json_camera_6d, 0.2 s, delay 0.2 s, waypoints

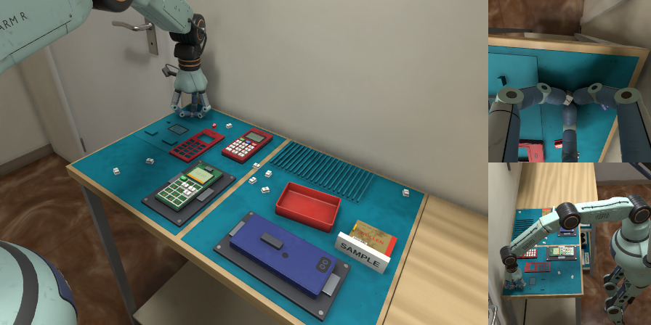R -156 -143 945, -5 79 61, 88 -26 40, 11, tips 0 -14 133, 12 7 134, -12 7 133. Base. Camera 471, 4 -79 -61
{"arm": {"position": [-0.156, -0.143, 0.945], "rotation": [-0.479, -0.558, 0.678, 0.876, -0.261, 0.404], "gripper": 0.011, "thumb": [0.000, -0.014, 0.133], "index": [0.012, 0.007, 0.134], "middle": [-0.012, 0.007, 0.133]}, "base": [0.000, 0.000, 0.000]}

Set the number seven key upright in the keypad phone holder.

{"arm": {"position": [-0.155, -0.152, 0.934], "rotation": [-0.471, -0.560, 0.681, 0.881, -0.257, 0.398], "gripper": 0.000, "thumb": [0.000, -0.009, 0.128], "index": [0.003, 0.001, 0.126], "middle": [-0.002, 0.001, 0.126]}, "base": [0.000, 0.000, 0.000]}
